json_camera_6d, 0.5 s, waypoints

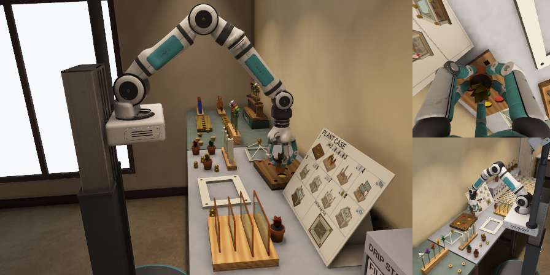R 297 96 1253, 5 95 31, -16 -30 94, 40, tips 0 -29 146, 27 -9 146, 17 22 146, -17 23 146, -27 -9 146. Base. Camera 1430, -5 -95 -31
{"arm": {"position": [0.297, 0.096, 1.253], "rotation": [-0.986, 0.095, -0.134, -0.157, -0.296, 0.942], "gripper": 0.040, "thumb": [0.000, -0.029, 0.146], "index": [0.027, -0.009, 0.146], "middle": [0.017, 0.022, 0.146], "ring": [-0.017, 0.023, 0.146], "little": [-0.027, -0.009, 0.146]}, "base": [0.000, 0.000, 0.000]}

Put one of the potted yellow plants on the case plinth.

{"arm": {"position": [0.320, 0.104, 1.312], "rotation": [-0.986, 0.099, -0.134, -0.158, -0.300, 0.941], "gripper": 0.026, "thumb": [0.000, -0.012, 0.139], "index": [0.006, -0.002, 0.135], "middle": [0.002, 0.003, 0.134], "ring": [-0.003, 0.005, 0.135], "little": [-0.005, -0.002, 0.135]}, "base": [0.000, 0.000, 0.000]}
